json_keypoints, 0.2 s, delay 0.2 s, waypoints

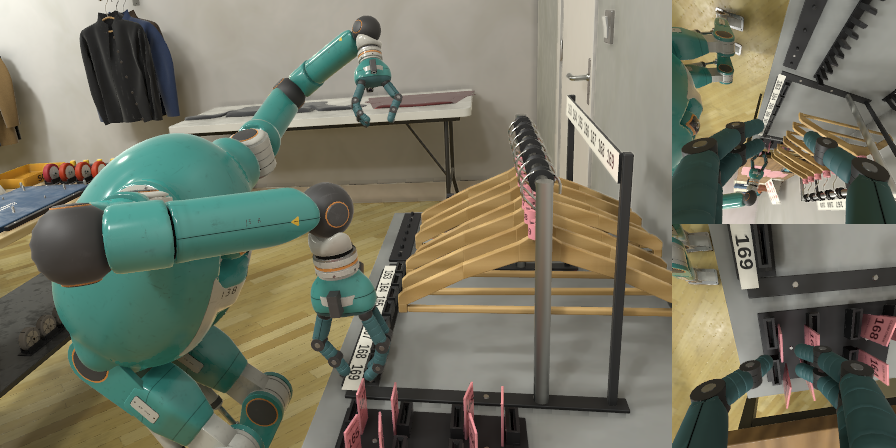R 481 -344 77, 9 0 -100, 100 0 9, 22, tips 0 -20 145, 12 19 147, -12 19 147. L 391 357 305, 16 -52 -84, 95 32 -1, 42, tips 0 30 145, 12 -29 147, -12 -29 146. Base. Camera 686 -1037 547, -28 90 -33, 96 26 -10
{"right": {"points": [470.3, -343.6, 197.0, 459.8, -344.1, 75.6, 502.1, -344.1, 79.4], "thumb": [0.0, -20.2, 145.4], "index": [11.5, 19.3, 146.8], "middle": [-11.5, 19.5, 146.8]}, "left": {"points": [371.4, 418.9, 405.7, 420.3, 366.6, 304.7, 361.9, 347.2, 305.2], "thumb": [0.0, 29.8, 145.5], "index": [11.5, -29.1, 146.8], "middle": [-11.5, -28.6, 146.3]}, "base": [0.0, 0.0, 0.000]}

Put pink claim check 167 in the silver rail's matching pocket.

{"right": {"points": [470.3, -343.5, 193.0, 462.5, -344.0, 71.8, 499.4, -344.3, 75.1], "thumb": [0.0, -16.2, 145.4], "index": [11.5, 14.3, 146.8], "middle": [-11.5, 14.5, 146.8]}, "left": {"points": [370.7, 419.3, 405.4, 419.6, 366.6, 304.6, 361.6, 347.1, 305.2], "thumb": [0.0, 29.9, 145.4], "index": [11.5, -28.4, 146.8], "middle": [-11.5, -28.7, 146.2]}, "base": [0.0, 0.2, 0.000]}
